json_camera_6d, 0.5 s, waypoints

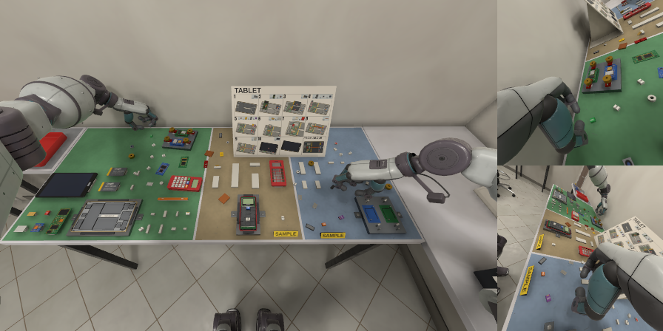R 338 86 625, 0 60 80, -90 -35 26, 12, tips 24 35 133, 26 81 135, 9 54 93. L -503 -187 921, 0 60 80, -88 38 -29, 8, tips 24 -38 133, 26 -79 135, 9 -54 93. Base. Head 0 53. Camera 666, 0 -60 -80
{"right": {"position": [0.338, 0.086, 0.625], "rotation": [-0.432, 0.721, -0.541, -0.902, -0.346, 0.258], "gripper": 0.012, "thumb": [0.024, 0.035, 0.133], "index": [0.026, 0.081, 0.135], "middle": [0.009, 0.054, 0.093]}, "left": {"position": [-0.503, -0.187, 0.921], "rotation": [0.476, 0.703, -0.528, -0.880, 0.379, -0.288], "gripper": 0.008, "thumb": [0.024, -0.038, 0.133], "index": [0.026, -0.079, 0.135], "middle": [0.009, -0.054, 0.093]}, "base": [0.000, 0.000, 0.000], "head": [0.001, 0.921]}

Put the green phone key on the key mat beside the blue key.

{"right": {"position": [0.338, 0.087, 0.625], "rotation": [-0.432, 0.722, -0.541, -0.902, -0.346, 0.258], "gripper": 0.012, "thumb": [0.024, 0.036, 0.133], "index": [0.026, 0.080, 0.135], "middle": [0.009, 0.054, 0.093]}, "left": {"position": [-0.489, -0.148, 0.950], "rotation": [0.457, 0.710, -0.536, -0.890, 0.368, -0.270], "gripper": 0.009, "thumb": [0.024, -0.038, 0.133], "index": [0.026, -0.079, 0.135], "middle": [0.009, -0.054, 0.093]}, "base": [0.000, 0.000, 0.000], "head": [0.001, 0.921]}
